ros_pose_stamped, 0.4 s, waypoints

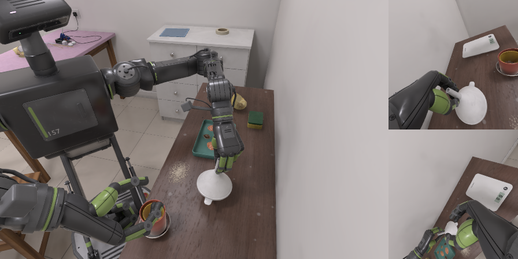R 534 115 312, -31 92 -22, 70 7 -71, 35, tips 15 22 124, 23 72 125, 6 72 125, -10 40 66, -21 39 59. L 430 354 142, 1 -11 -99, -98 21 -3, 6, tips 15 -36 124, 24 -62 126, 6 -53 124, -10 -43 56, -22 -41 51. Camera 777 79 660, -67 37 -65, 50 86 -2
right_pose: {position: {x: 0.5337, y: 0.1154, z: 0.3120}, orientation: {x: -0.667, y: -0.404, z: -0.134, w: 0.611}}
right_gripper: {position: 0.0351}
right_thumb: {thumb_x: 0.0151, thumb_y: 0.0219, thumb_z: 0.1240}
right_index: {index_x: 0.0233, index_y: 0.0720, index_z: 0.1251}
right_middle: {middle_x: 0.0065, middle_y: 0.0719, middle_z: 0.1249}
right_ring: {ring_x: -0.0100, ring_y: 0.0398, ring_z: 0.0656}
right_little: {little_x: -0.0209, little_y: 0.0390, little_z: 0.0595}
left_pose: {position: {x: 0.4305, y: 0.3543, z: 0.1424}, orientation: {x: 0.625, y: -0.779, z: 0.044, w: 0.031}}
left_gripper: {position: 0.0059}
left_thumb: {thumb_x: 0.0148, thumb_y: -0.0364, thumb_z: 0.1236}
left_index: {index_x: 0.0244, index_y: -0.0617, index_z: 0.1259}
left_middle: {middle_x: 0.0062, middle_y: -0.0528, middle_z: 0.1243}
left_ring: {ring_x: -0.0103, ring_y: -0.0429, ring_z: 0.0557}
left_little: {little_x: -0.0218, little_y: -0.0415, little_z: 0.0509}

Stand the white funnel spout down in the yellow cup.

right_pose: {position: {x: 0.5337, y: 0.1153, z: 0.3120}, orientation: {x: -0.667, y: -0.404, z: -0.134, w: 0.611}}
right_gripper: {position: 0.0353}
right_thumb: {thumb_x: 0.0153, thumb_y: 0.0217, thumb_z: 0.1240}
right_index: {index_x: 0.0233, index_y: 0.0721, index_z: 0.1252}
right_middle: {middle_x: 0.0065, middle_y: 0.0721, middle_z: 0.1249}
right_ring: {ring_x: -0.0101, ring_y: 0.0398, ring_z: 0.0655}
right_little: {little_x: -0.0205, little_y: 0.0390, little_z: 0.0593}
left_pose: {position: {x: 0.4427, y: 0.3322, z: 0.1778}, orientation: {x: 0.729, y: -0.652, z: 0.173, w: 0.119}}
left_gripper: {position: 0.0000}
left_thumb: {thumb_x: 0.0176, thumb_y: -0.0504, thumb_z: 0.1188}
left_index: {index_x: 0.0214, index_y: -0.0477, index_z: 0.1209}
left_middle: {middle_x: 0.0060, middle_y: -0.0509, middle_z: 0.1230}
left_ring: {ring_x: -0.0101, ring_y: -0.0425, ring_z: 0.0557}
left_little: {little_x: -0.0213, little_y: -0.0410, little_z: 0.0517}
